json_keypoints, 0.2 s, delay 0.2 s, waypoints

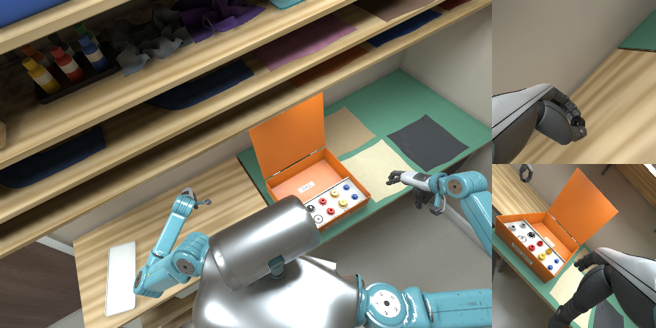R 471 -327 262, 0 0 -100, 63 78 0, 96, tips 15 -12 123, 21 106 124, 4 106 125. L 322 462 107, 0 1 -100, -75 -66 -1, 20, tips 15 -28 124, 21 -62 125, 4 -64 126. Base. Camera -56 -77 1178, 48 29 -83, 29 -94 -16
{"right": {"points": [471.0, -327.7, 382.2, 434.2, -372.4, 262.2, 507.2, -282.3, 262.3], "thumb": [15.0, -12.0, 123.1], "index": [21.2, 105.6, 124.3], "middle": [4.0, 106.3, 125.3]}, "left": {"points": [322.0, 461.3, 227.2, 307.4, 449.0, 107.0, 337.3, 475.6, 107.3], "thumb": [15.0, -28.2, 124.4], "index": [20.9, -62.4, 125.2], "middle": [4.3, -64.0, 125.5]}, "base": [0.0, 0.0, 0.000]}

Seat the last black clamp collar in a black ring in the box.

{"right": {"points": [470.3, -327.9, 382.3, 433.2, -372.2, 262.2, 507.1, -282.7, 262.4]}, "left": {"points": [359.8, 397.4, 242.7, 349.2, 392.7, 122.6, 372.0, 403.2, 122.8], "thumb": [16.0, -41.6, 121.2], "index": [21.1, -53.4, 122.2], "middle": [4.7, -57.8, 123.3]}, "base": [0.4, -0.1, 0.000]}
